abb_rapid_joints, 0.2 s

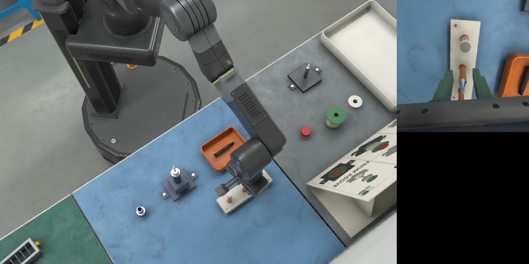R joints 43 67 48 0 65 -96, 512 -517 59, 0 1 -100, -79 61 0, 32. Torso joints 486. Camera 497 -907 1312, -10 39 -91, 99 15 -5
MoveAbsJ [43.4,66.9,47.8,0.2,65.3,-95.7], vmax, fine, tool0;
g_MoveTo 32.1;
Set_torso [485.7];

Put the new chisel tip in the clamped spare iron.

g_MoveTo 0.1;
